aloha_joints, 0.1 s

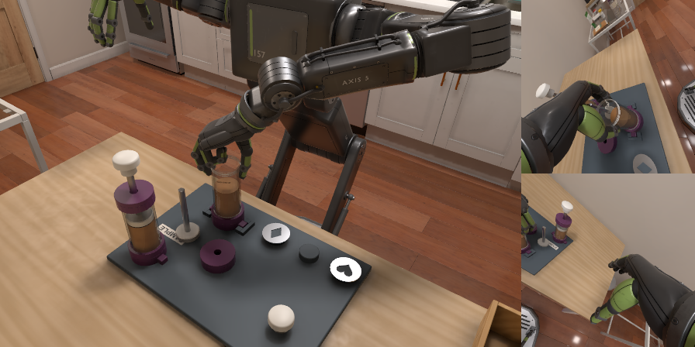R joints 122 60 -74 129 -85 100 -111, 356 -208 323, -1 0 -100, 100 0 -1, 96, tips 15 -12 123, 21 106 124, 4 106 125, -13 107 122, -28 104 102. L joints -64 134 62 108 121 -42 -27, 449 104 147, 1 -1 -100, -27 96 -1, 48, tips 15 -14 124, 24 -77 125, 6 -77 125, -9 -41 58, -21 -41 52. Torso joints 408. Base. Camera 935 500 615, -66 -43 -61, -55 84 0
[-1.112, 2.339, 1.087, 1.878, 2.119, -0.736, -0.478, 0.50, 0.015, -0.014, 0.124, 0.024, -0.077, 0.125, 0.006, -0.077, 0.125, -0.009, -0.041, 0.058, -0.021, -0.041, 0.052, 2.124, 1.049, -1.295, 2.251, -1.478, 1.753, -1.937, 1.00, 0.015, -0.012, 0.123, 0.021, 0.106, 0.124, 0.004, 0.106, 0.125, -0.013, 0.107, 0.122, -0.028, 0.104, 0.102, 0.408, 0.000, 0.000, 0.000]

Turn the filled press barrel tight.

[-1.159, 2.407, 1.117, 1.711, 2.395, -0.931, -0.988, 0.35, 0.016, -0.039, 0.119, 0.023, -0.065, 0.123, 0.006, -0.064, 0.122, -0.009, -0.041, 0.057, -0.021, -0.041, 0.052, 2.127, 1.047, -1.294, 2.247, -1.475, 1.756, -1.939, 1.00, 0.015, -0.012, 0.123, 0.021, 0.106, 0.124, 0.004, 0.106, 0.125, -0.013, 0.107, 0.122, -0.028, 0.104, 0.102, 0.407, 0.000, 0.000, 0.000]
